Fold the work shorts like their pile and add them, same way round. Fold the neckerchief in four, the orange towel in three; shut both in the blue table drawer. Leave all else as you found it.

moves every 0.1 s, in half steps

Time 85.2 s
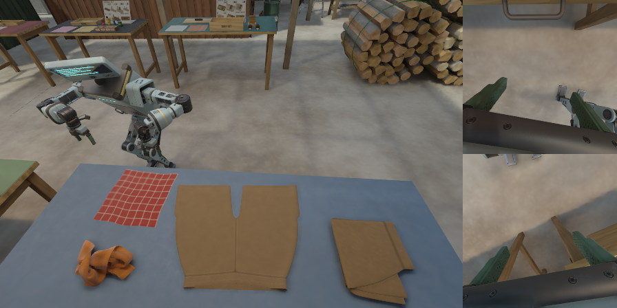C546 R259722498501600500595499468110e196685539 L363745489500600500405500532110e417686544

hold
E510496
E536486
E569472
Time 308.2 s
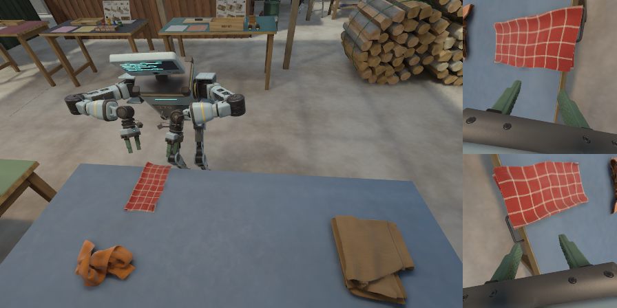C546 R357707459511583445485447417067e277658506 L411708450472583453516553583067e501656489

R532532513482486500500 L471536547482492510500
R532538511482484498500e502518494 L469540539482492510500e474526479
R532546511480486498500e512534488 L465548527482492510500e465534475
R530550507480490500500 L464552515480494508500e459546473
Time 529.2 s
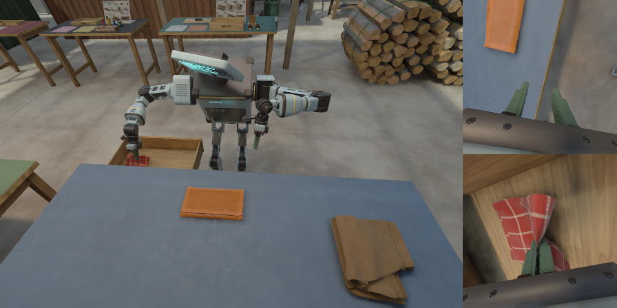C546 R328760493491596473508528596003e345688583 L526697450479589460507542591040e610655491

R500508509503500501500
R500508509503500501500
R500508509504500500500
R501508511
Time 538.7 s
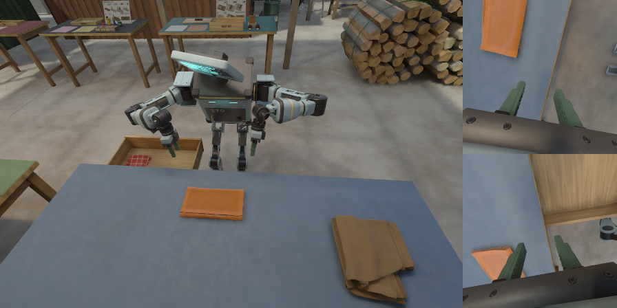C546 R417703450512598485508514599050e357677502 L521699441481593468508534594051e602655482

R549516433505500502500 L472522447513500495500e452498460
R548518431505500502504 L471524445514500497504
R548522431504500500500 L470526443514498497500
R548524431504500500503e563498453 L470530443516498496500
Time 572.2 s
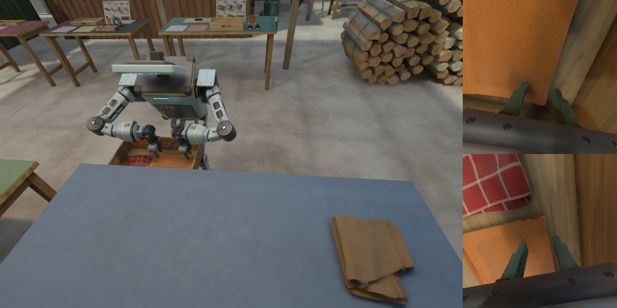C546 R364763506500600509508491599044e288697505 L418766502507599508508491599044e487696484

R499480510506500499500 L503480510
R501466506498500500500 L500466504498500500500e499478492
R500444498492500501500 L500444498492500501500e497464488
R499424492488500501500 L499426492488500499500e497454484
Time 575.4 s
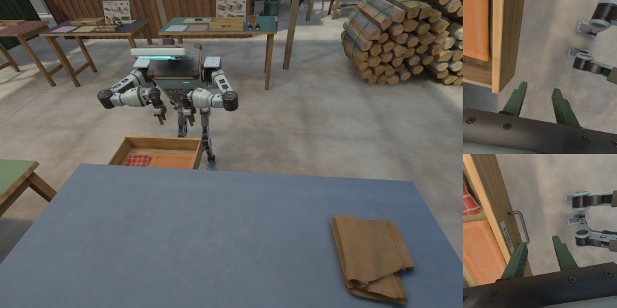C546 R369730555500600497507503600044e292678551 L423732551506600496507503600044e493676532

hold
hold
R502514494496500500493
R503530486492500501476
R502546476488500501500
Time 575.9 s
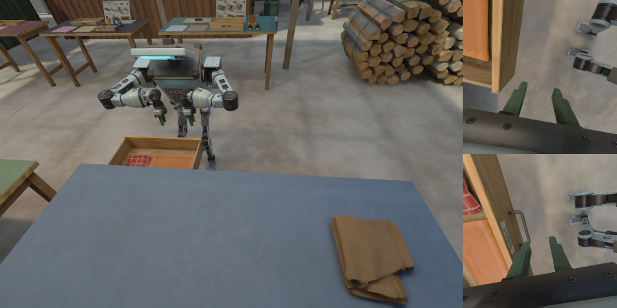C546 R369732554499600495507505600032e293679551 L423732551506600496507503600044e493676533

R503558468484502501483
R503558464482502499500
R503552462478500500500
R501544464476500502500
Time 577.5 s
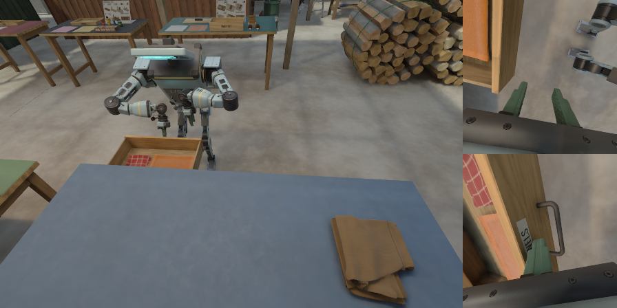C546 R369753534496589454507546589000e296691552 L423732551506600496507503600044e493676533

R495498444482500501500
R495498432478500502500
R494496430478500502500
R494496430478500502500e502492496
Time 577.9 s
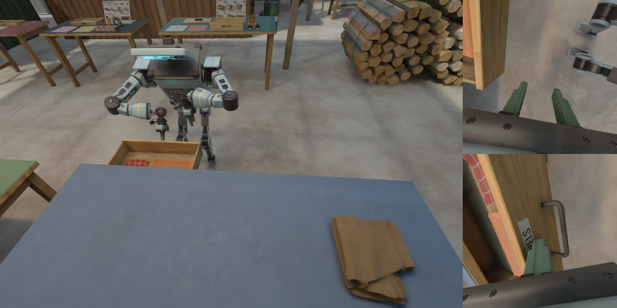C546 R368753522495582443506558582000e296691552 L423732551506600496507503600044e493676533

R496494430478500502500e504490494
R497494432480500502500
R497492432480500502500
R497492432480498500500
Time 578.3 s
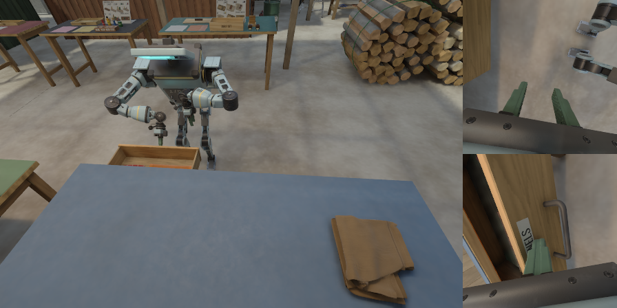C546 R367753508494574433506568573000e297690551 L423732551506600496507503600044e493676533

R498492432478498500500
R498492432478500502500e511498493
R498490432480500502500e513496491
R498490432480498502500e513500493
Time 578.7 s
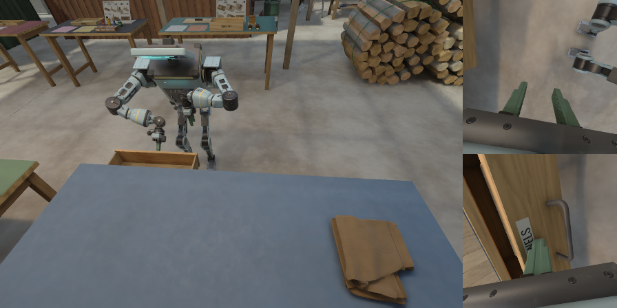C546 R366753495493564424505577564000e299691550 L423732551506600496507503600044e493676533

R500490432480498502500e513502493
R500490432480500502500e515504493
R500490432482500501500e515504493
R501490434486498501500e515500493
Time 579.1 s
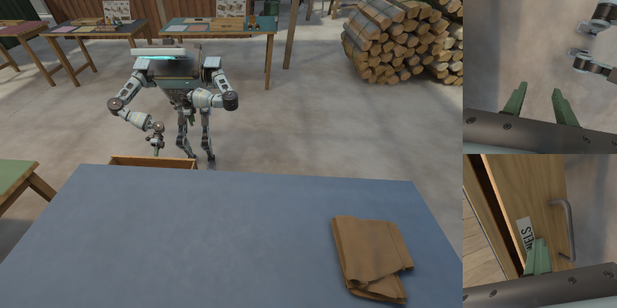C546 R365753484492556417504583556000e302692549 L423732551506600496507503600044e493676533

R499492434490498501500e515498493
R501492436492498499500e519498490
R501492436492498501500e521498490
R501492436492498501500e523500490
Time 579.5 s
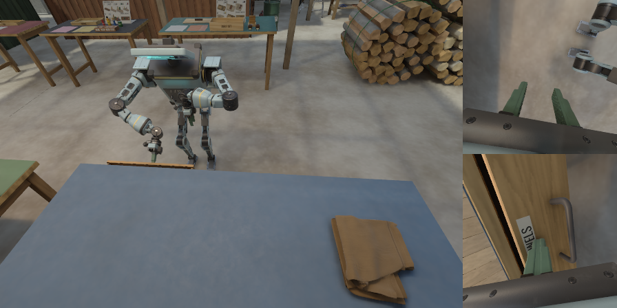C546 R363752470493551414504586551000e305692547 L423732551506600496507503600044e493676533

R501492436492498501500e523500490
R502492448
R503492462494500500500
R506492475
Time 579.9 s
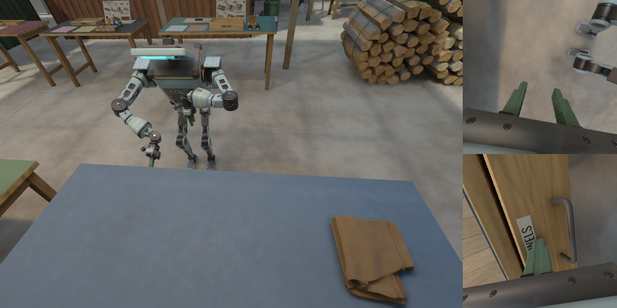C546 R362752460492548413504588548000e310692546 L423732551506600496507503600044e493676533

hold
hold
hold
R505494494
R505494490
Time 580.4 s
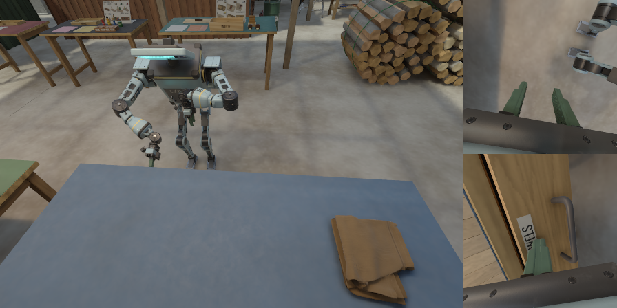C546 R363752458492547412504588547000e310693546 L423732551506600496507503600044e493676533

R505494486
R505494486
R505494486498496498500
R505494486
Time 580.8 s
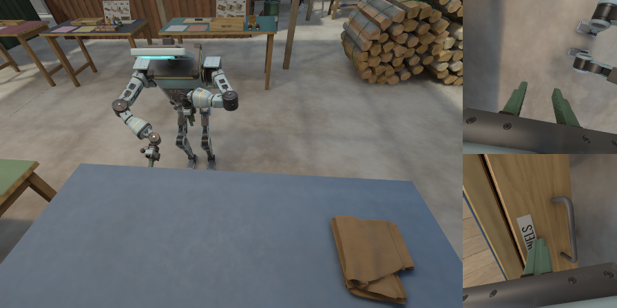C546 R362752457493547412504588547000e311693545 L423732551506600496507503600044e493676533

R505494484
R505494486
R505494486
R505494486
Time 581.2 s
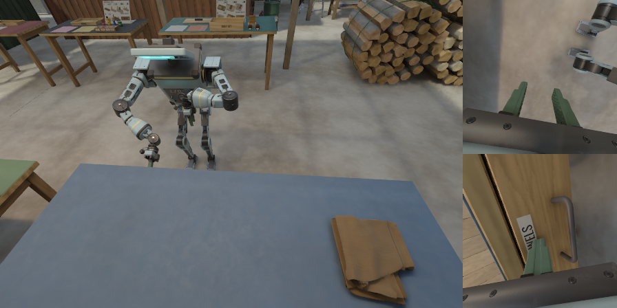C546 R362752454493547412504588547000e312693545 L423732551506600496507503600044e493676533

R505494486
R505494486
R505494486
R505494484
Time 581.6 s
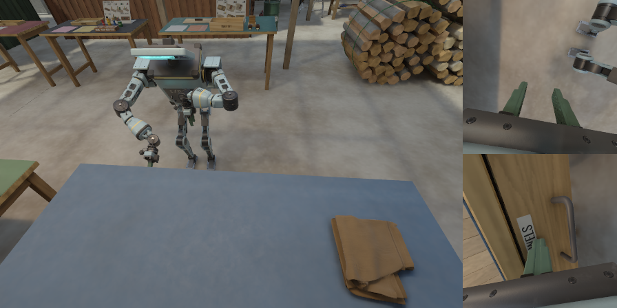C546 R362752453493547412504588547000e313693545 L423732551506600496507503600044e493676533

R505494484
R505494486
R505494486
R507494485
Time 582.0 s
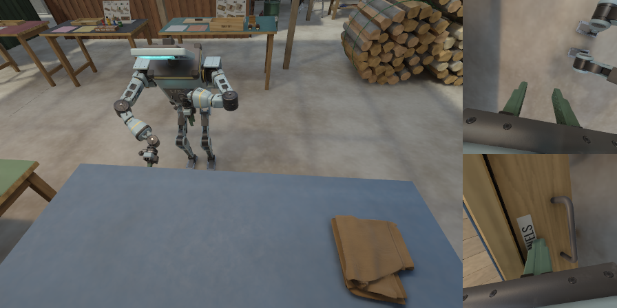C546 R362752451493547412504588547000e314693544 L423732551506600496507503600044e493676533

R507494485
R507494485
R505494482498496500500
R500502498500500500500
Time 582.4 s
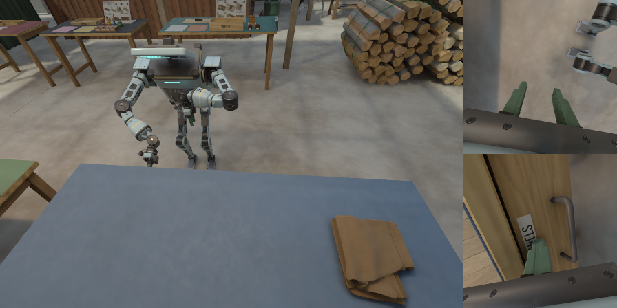C546 R362752450493548412504588548000e315693544 L423732552506600496507503600044e493676533

hold
R502502498
hold
hold
hold
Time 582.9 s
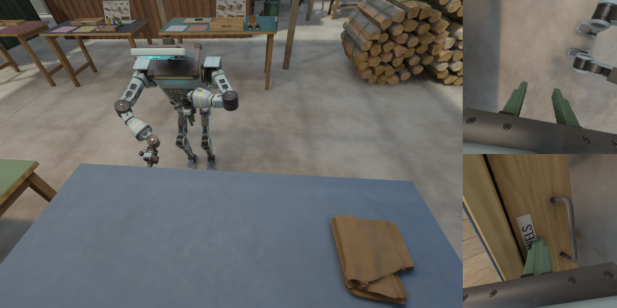C546 R362752450492547412504588547000e314693544 L423732551506600496507503600044e493676533

R501498514502498500500
R503492532506498500500
R502486550508500499500
R503482564510498499516e462476507
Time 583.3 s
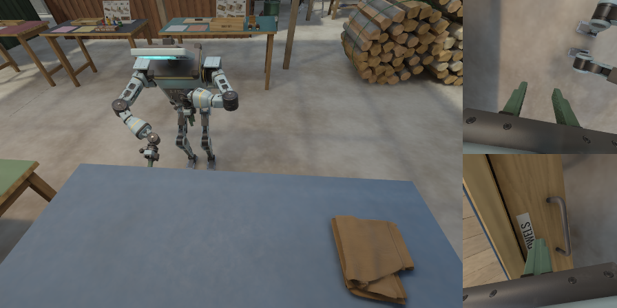C546 R362751455493550414504587550000e310692545 L423732551506600496507503600044e493676533

R504480572516498499500e460468507
R502478572520500498528e464468507
R502476572522500498500e470468506
R502474572524500498523
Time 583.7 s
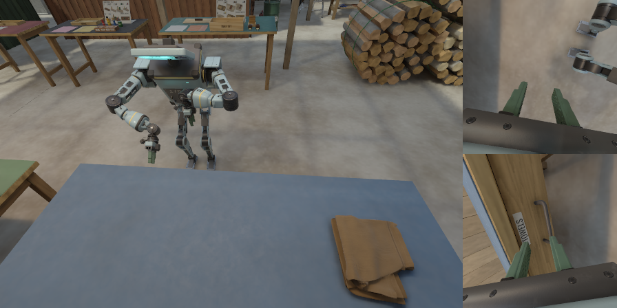C546 R363746472495562421505579561034e302685547 L423732551506600496507503600044e493676533

R502472570526500500500
R500472570526502500522
R500470570526502498500
R501468566524500498512e482464505
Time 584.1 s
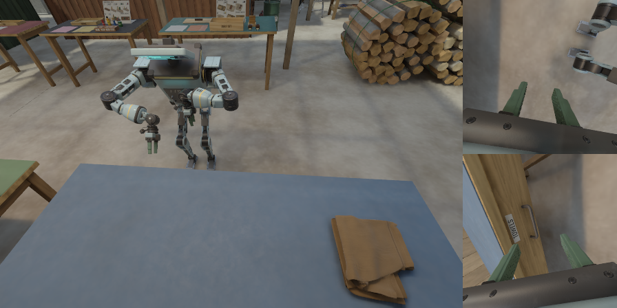C546 R364739488495575434506566575071e297679549 L423732551506600496507503600044e493676533

R500472554520500498500
R499480538514500499500
R498490520508500499500
hold
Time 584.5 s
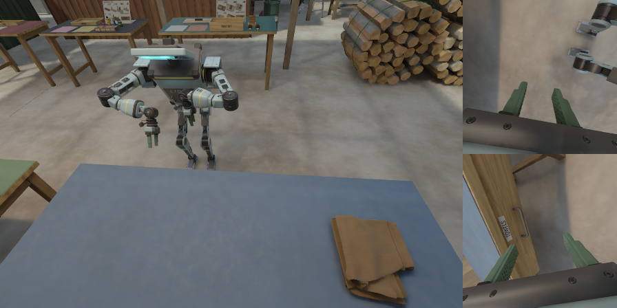C546 R363735497496582442506558581080e294674550 L423732551506600496507503600044e493676533

hold
hold
E508495
E532482
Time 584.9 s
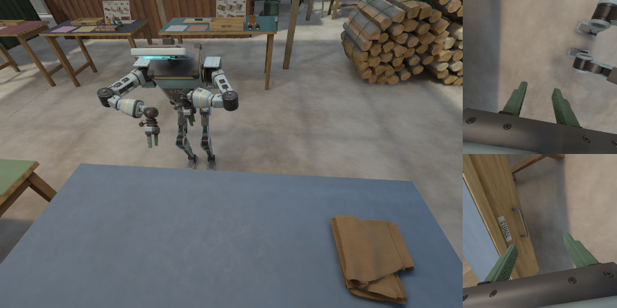C546 R364735497496582443506557582080e294674550 L423732551506600496507503600044e493676533

E565464
E596447
E613437
E611438
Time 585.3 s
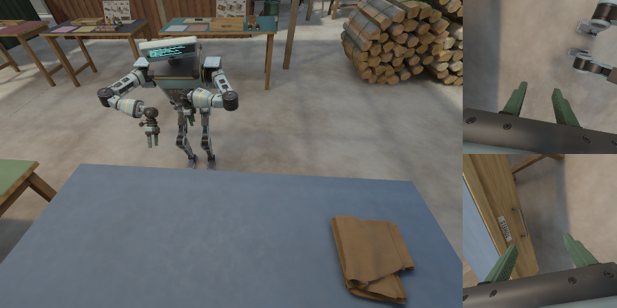C546 R364735497496582443506557582080e294674550 L423732551506600496507503600044e493676533

E589450
E554470
hold
hold
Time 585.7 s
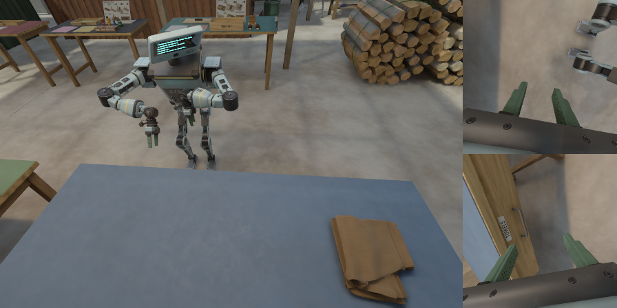C546 R364735497496582443506557582080e294674550 L423732551506600496507503600044e493676533

hold
hold
hold
hold
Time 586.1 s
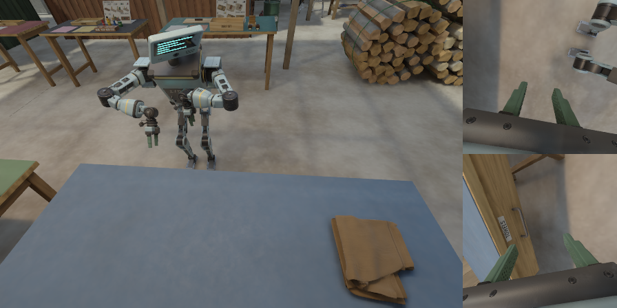C546 R364735497496582443506557582080e294674550 L423732551506600496507503600044e493676533

hold
hold
hold
hold
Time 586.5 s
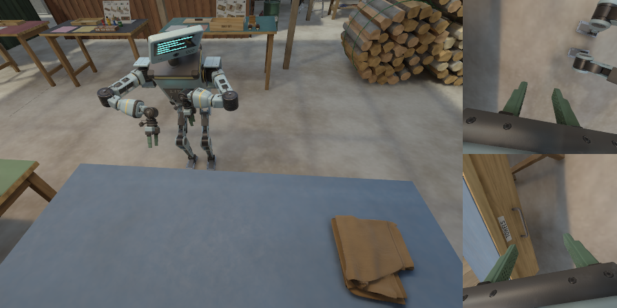C546 R364735497496582443506557582080e294674550 L423732551506600496507503600044e493676533

done
